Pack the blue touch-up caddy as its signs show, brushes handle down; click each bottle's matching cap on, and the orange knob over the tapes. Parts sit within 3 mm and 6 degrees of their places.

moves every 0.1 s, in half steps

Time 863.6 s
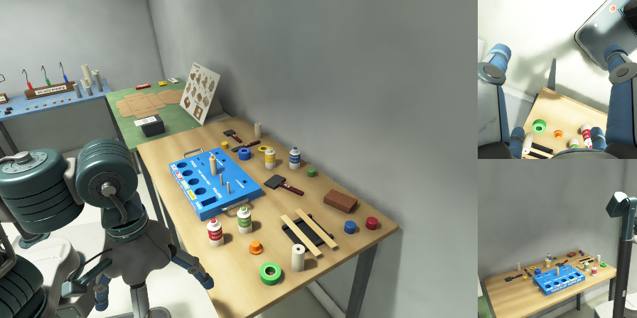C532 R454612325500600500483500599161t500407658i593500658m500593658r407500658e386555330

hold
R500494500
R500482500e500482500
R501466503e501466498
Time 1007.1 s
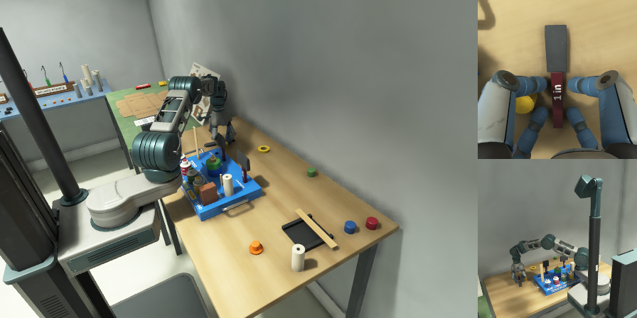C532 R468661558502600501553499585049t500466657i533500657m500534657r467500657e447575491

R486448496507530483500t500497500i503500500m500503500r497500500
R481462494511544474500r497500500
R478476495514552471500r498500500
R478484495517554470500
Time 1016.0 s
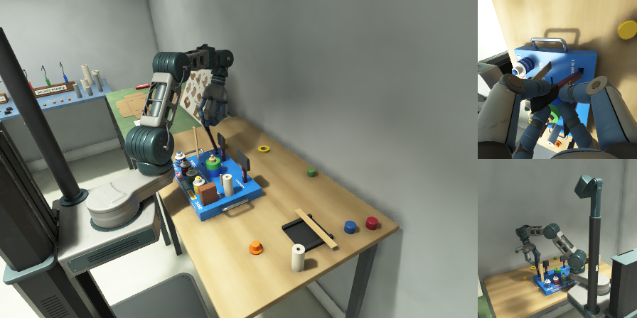C532 R461622521473590466593515466023t500473658i516500653m500515653r473500658e441553485

R504512502r514502494
R495510502r514502494
R488510503r514502494
R488510503r514502494
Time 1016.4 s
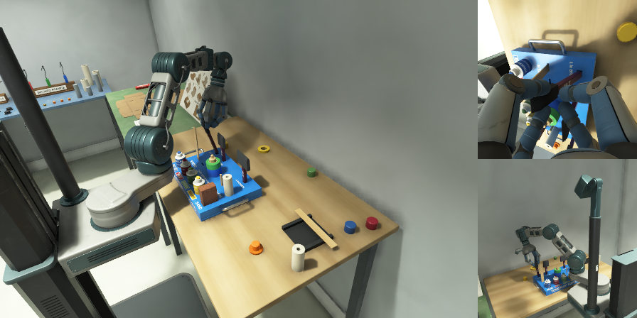C532 R460623522473590466593515467023t500473658i516500653m500515653r473500658e440554486

R493510501r514502494
R500508500r514502494
Rr514502494
Rr514502494
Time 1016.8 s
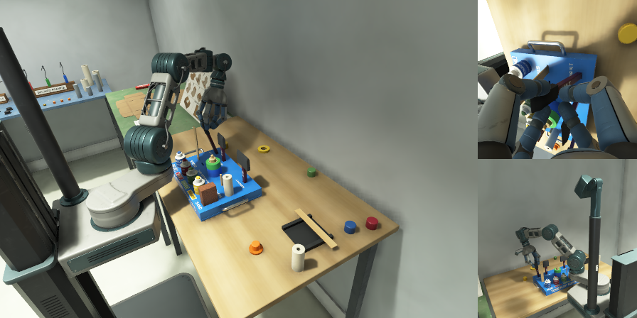C532 R460625522473590466593515467023t500473658i516500653m500515653r473500658e439554488

Rr514502494
Rr514502494
Rr513502494
R507500499501500507500t500507498i502500501m500502501r512502495
R519502497504498515500t500506498r511502496
R526504496505498519500i503500501m500503501r511502496
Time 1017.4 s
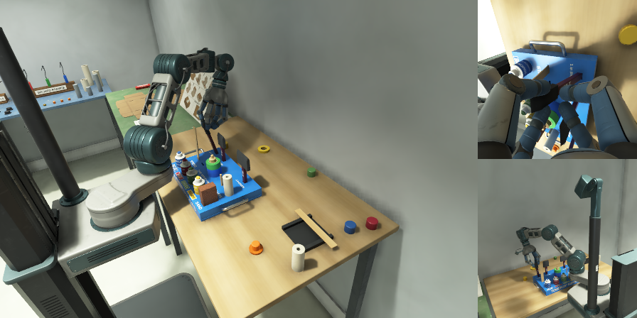C532 R461625522469589467593520468024t500473658i518500654m500516653r472500658e442556489

R526504496504498521500r510502496
R531510494506498527500t500506498i502500501m500502501r510502496
R538520492506500531500t500505498r510502496
R529526493503500523500t500506497i499500500m500500501r512502495
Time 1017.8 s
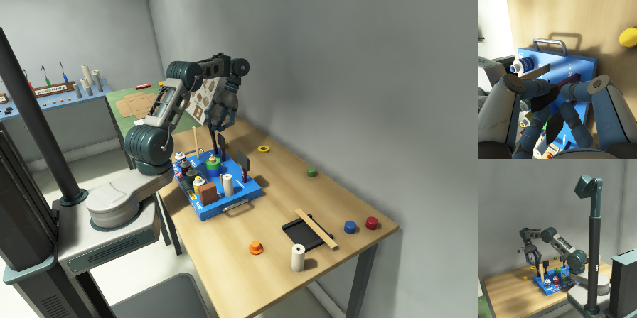C532 R467627521453583469587538470027t500473658i520500655m500518654r472500658e452564490

R511526496t500506498i501500500r511502496
R498518499502500501500t500505498m500501500r510502496
R497514501t500504499m500501500r508502497
R502508501t500502499i499500500r503501499
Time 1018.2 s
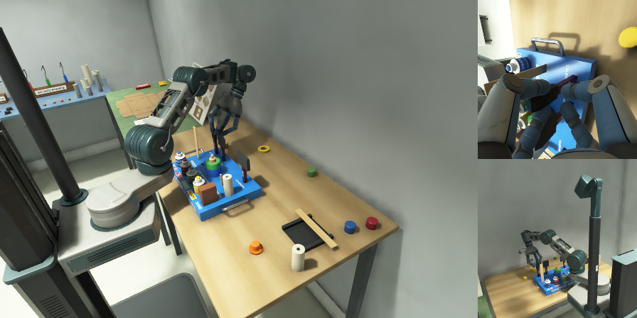C532 R468631520450581470586542470027t500473658i520500655m500519655r472500658e454568492

Rt500499500i499500500r499500500
Rt500497500i502500500m500503500r497500500
Rt500495499i505500500m500505500r496500499
Rt500494499i510500501m500510501r495500499
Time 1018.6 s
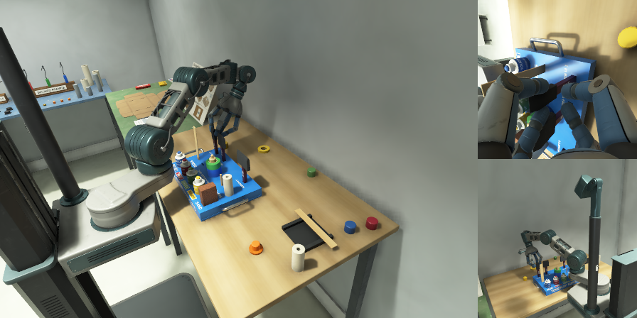C532 R469632520450581470586542470033t500469658i522500655m500521655r469500658e454568492

Rt500497500i509500502m500510502
Ri508500502m500508502r499500500
Rt500501500i505500502
Rm500503501
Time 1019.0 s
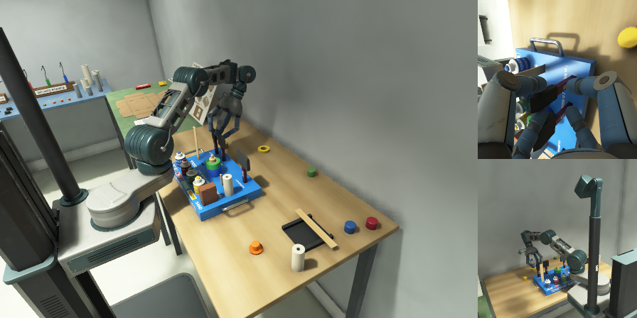C532 R469632521450581470586542470046t500466658i531500657m500531657r466500657e454568492

R500498500t500499500i503500501m500503501r499500501
R500474500m500503500r499500500
R503446497t500499500i502500500m500502500
R523442482498508490500
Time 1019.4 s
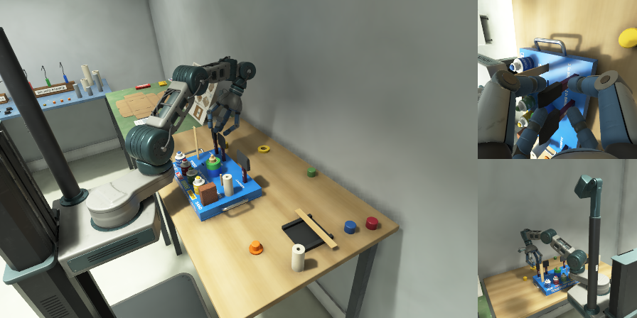C532 R469627521450581470586542471050t500465658i534500658m500534657r465500657e454566490

R548456464495518481500
R568480449494526473500
R579502438491530470500
R581518433490532467500
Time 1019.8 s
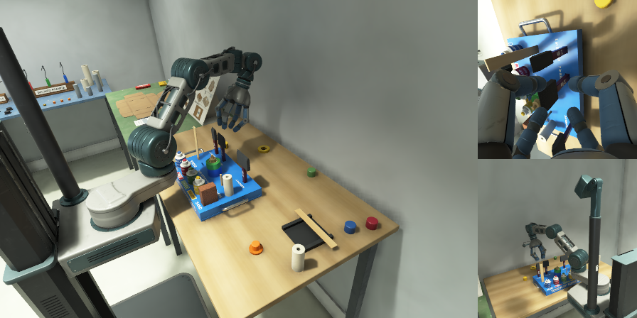C532 R482622511460588474585525454050t500465658i535500657m500534657r465500657e457558480

R577524431492534468500
R574526429492534468500
R572528429492534468500
R571528426492534468500
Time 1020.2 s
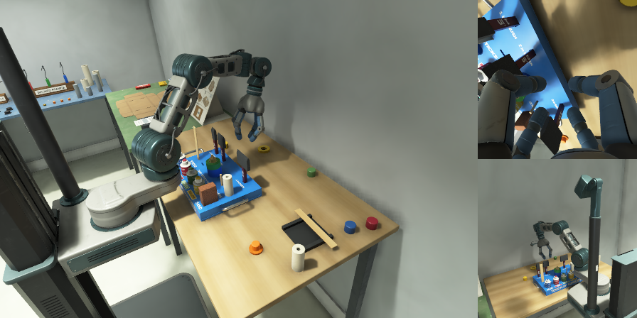C532 R499628496475594476574502433050t500465658i535500657m500534657r465500657e461553467

R565526425492534468500
R561528424489534469500
R559528419489536469500
R558528416490536467500
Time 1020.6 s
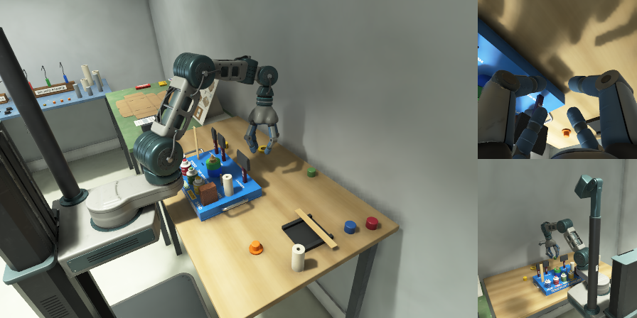C532 R513634479490596474552483416050t500465658i535500657m500534657r465500657e464551459

R555530413490536467500
R552530414490536467500
R549530412490538467500
R546530409488538467500
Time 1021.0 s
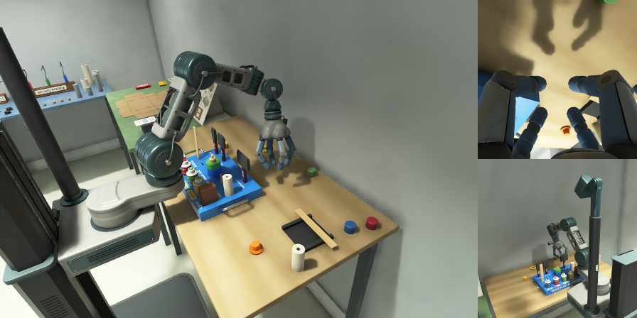C532 R525640461505595468522468408050t500465658i535500657m500534657r465500657e465549453

R540530406488536467500
R538530405488534467500
R534530406489534465500
R529530406488534467500
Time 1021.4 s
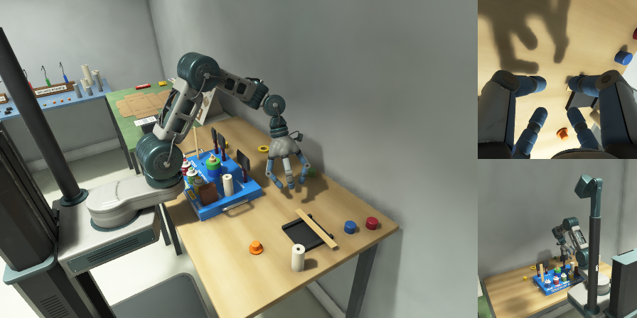C532 R532646443516590459493460409050t500465658i535500657m500534657r465500657e469549448

R525528411488532467500
R519522425488524471500
R511516444492518479500
R504510469494510489500
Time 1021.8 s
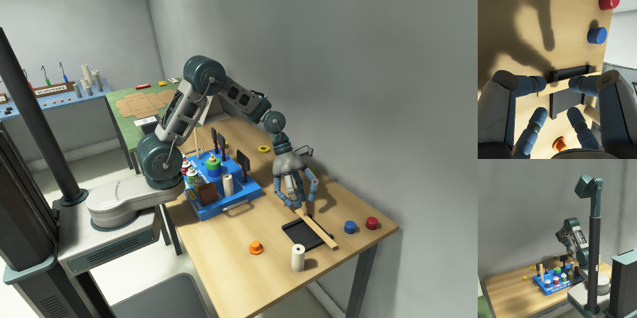C532 R538651424526581448463458417050t500465658i535500657m500534657r465500657e473552446

R503504488
hold
hold
R498516499
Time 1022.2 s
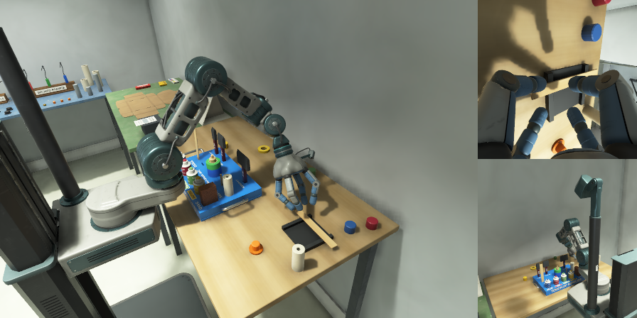C532 R538652422526580446461458418050t500465658i535500657m500534657r465500657e473552446

R498532499
R501536498
R501526498
R500514500
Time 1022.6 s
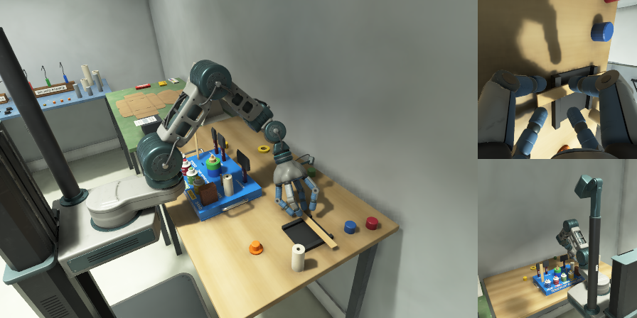C532 R538657422526580446461457418050t500465658i535500657m500534657r465500657e476555448

hold
hold
Rt500506500i494500500m500494500r506500500
Rt500512500i488500500m500488500r512500500
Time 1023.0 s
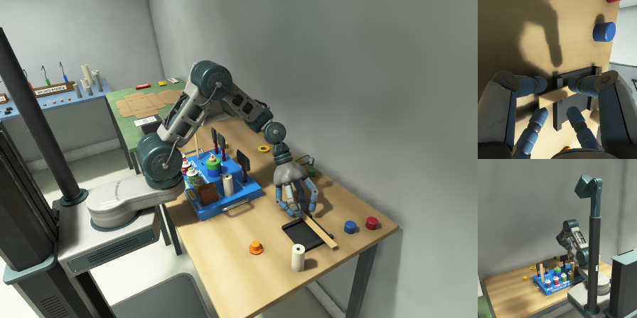C532 R538658422526580446461458418044t500469658i532500657m500532657r468500657e476555448

Rt500512500i488500500m500488500r512500500
Rt500513500i488500500m500488500r512500500
Rt500502499i491500500m500491500r502500499
Rt500504497i498500498m500498498r507500496
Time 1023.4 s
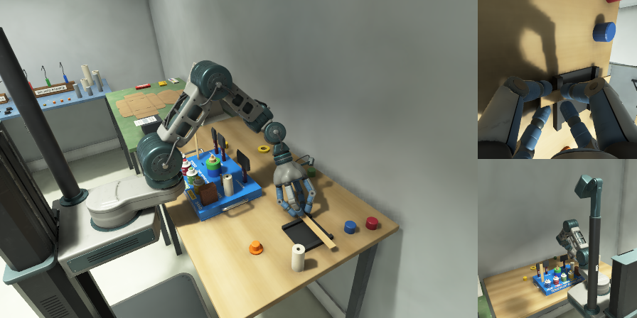C532 R538658422526580446461458418024t500476659i519500658m500519658r472500660e476555448

Ri499500497m500499497r509500495
hold
Rm500500499
hold
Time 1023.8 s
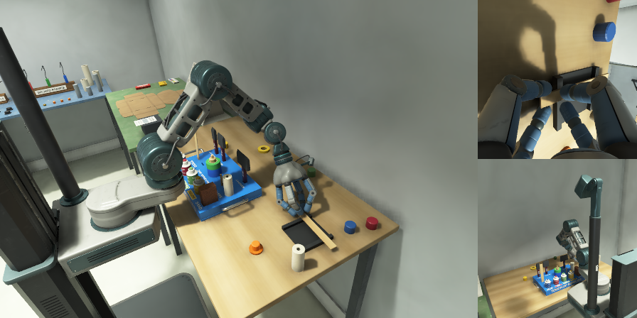C532 R538658422526580446461458418024t500476658i518500655m500518655r473500658e476555448

hold
R500484500t500507497i496500498m500496498r512500495
R500466500t500510496i493500497m500493497r515500493
R498448499r516501493
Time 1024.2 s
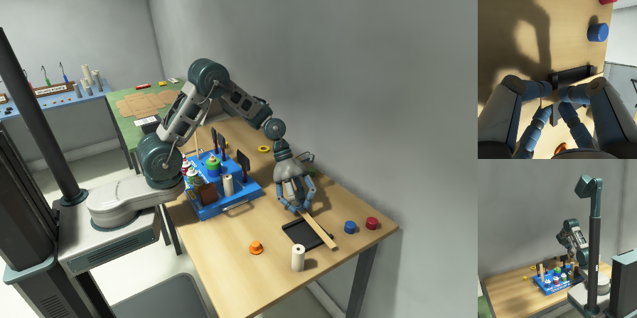C532 R538654422526580446461458418019t500476657i514500653m500514653r474500657e475554447

R499444497
R501462498r515501494
R502486501
hold
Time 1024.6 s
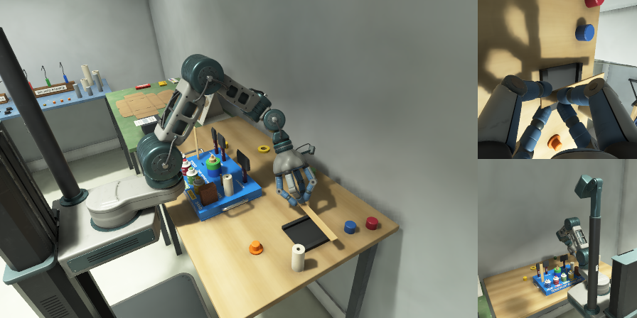C532 R538647422526580446461458418017t500477657i512500652m500512652r474500658e471550445

R500500500
R499498502500498500500
R496486520496484505500
R493474541493466512500
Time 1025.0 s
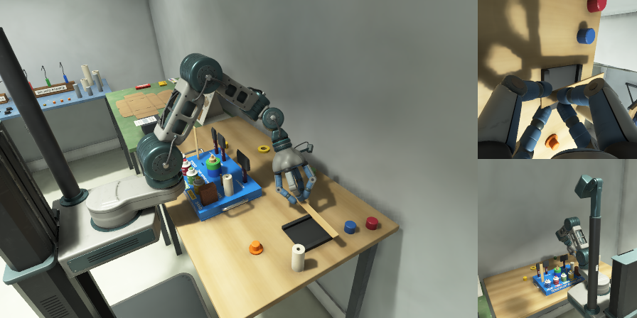C532 R538645425529580447469455416017t500477657i512500652m500512652r474500658e470550446

R487462560488452519500
R483456569485444520500r516501493
R480454572484440522500r516501493
R478454571482440521500r516501493
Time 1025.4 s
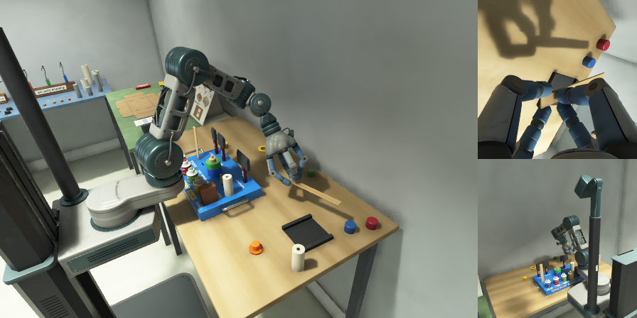C532 R534636439538579452512445418017t500477657i512500652m500512652r474500658e461545449

R475456568481440520500r516501493
R471456568481440520500r516501493
R468456565481438520500r516502493e456480490
R465456561480438517500r516502493e458482486
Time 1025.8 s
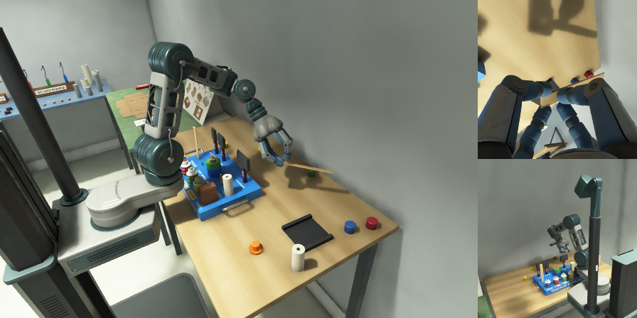C532 R528627454547579460553439441017t500477657i512500652m500512652r474500658e451541448

R465458557478440517500r516502493
R460460557476440516500r516502493
R459460556477440514500r516502493
R458460552477440514500r516502493
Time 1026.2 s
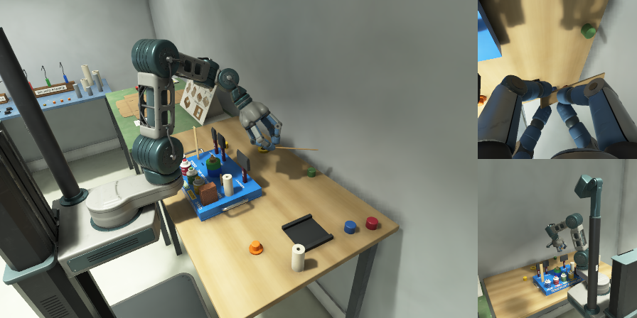C532 R520618466555578470577439482017t500477657i512500652m500512652r474500658e442537445

R455460548475440513500r516502493
R454460548474440511500r516502493
R453462543474440511500r516502493
R452464540472440510500r516502493
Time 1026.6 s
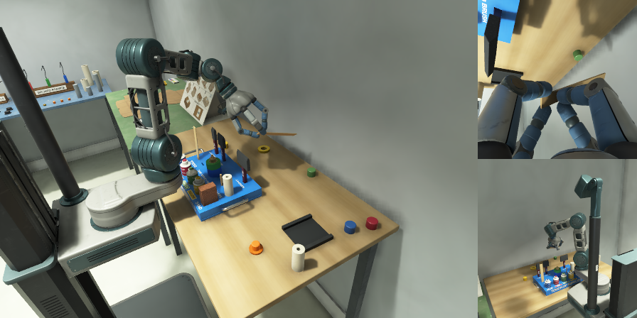C532 R510609476560578481579446529017t500477657i512500652m500512652r474500658e434535440

R452464536473440508500r516502493
R450464535473440506500r516502493
R449464533472440505500r516502493
R448466530471440503500r516502493
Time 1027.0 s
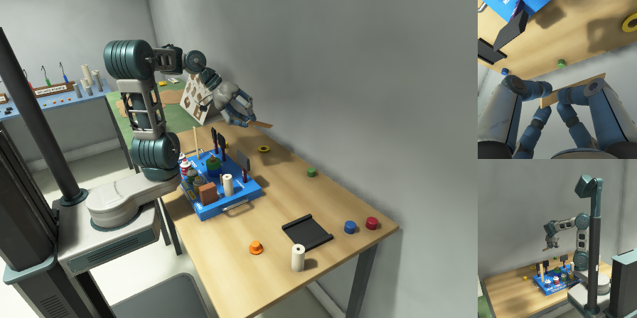C532 R500602483563577491562458566017t500477657i512500652m500512652r474500658e429535434

R449468528471440503500r516503493
R449468524471440501500r516503493
R450468520472440499500r516503493
R448470519470440498500t500508497r516503493
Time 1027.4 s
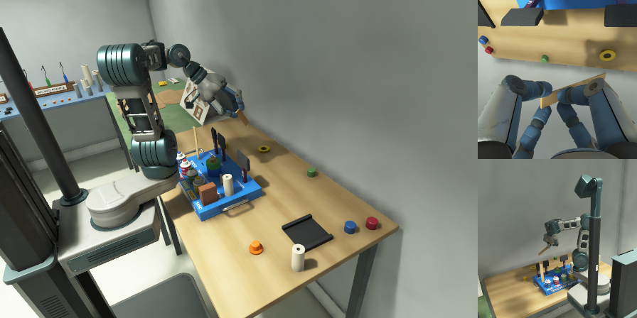C532 R488595489564577505520477595017t500477657i512500652m500512652r474500658e427536426

R449470517470440498500r516503493
R450472515471440496500r516503493e515508474
R450474511472440494500r516503493
R451476507473440493500r516503493
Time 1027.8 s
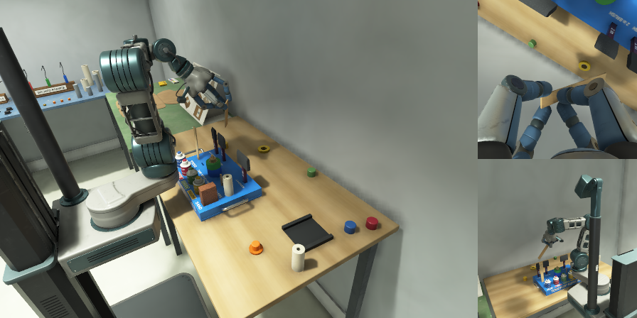C532 R477589492562577517476498597017t500476657i512500652m500512652r474500657e430538421

R450480509472440490500r516503493
R451486507472440490500r516503493
R455498504472440488500r516503493
R455510503474440489500r516503493e512530481
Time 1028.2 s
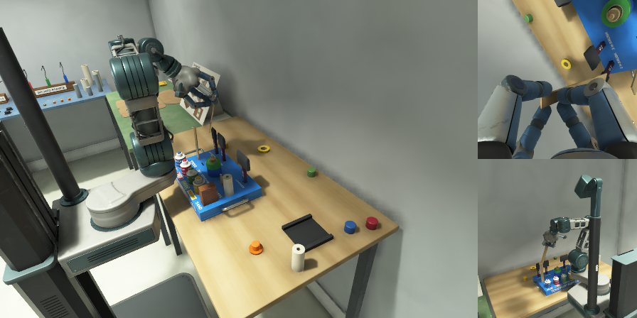C532 R468587493558576527441517579017t500476657i512500652m500512652r474500657e435541417

R454530500475440487500r516503493e509544478
R454548500476444485500r516503493e521548481
R472544499484464491500r516503493e523532488
R490530498493484497500r516503493
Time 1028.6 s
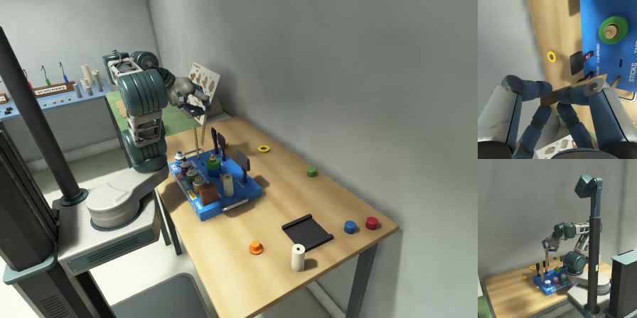C532 R459595494553576537419534547017t500476657i512500652m500512652r474500657e439550413

R494522498496494498500r516503493
R496520498498496499500r516503493
R499520502497496501500r516503493e515498496
R502518505497496501500r516503493e536474507
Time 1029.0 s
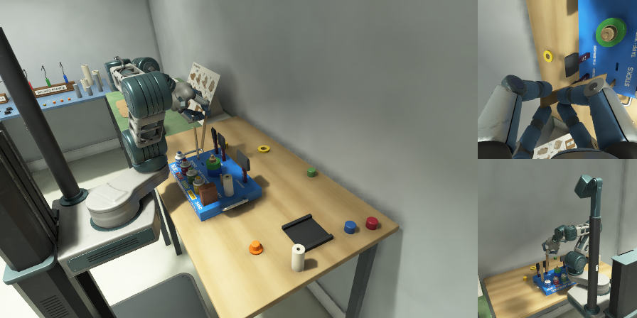C532 R458600494552577537417535544017t500476657i512500652m500512652r474500657e442551412

R499520502498496499500r516503493e552458516
R495520496499494497500r516503493e542460509
R492520494498494499500r516503493e519478495
R493524497498494499500r516503493e499478487
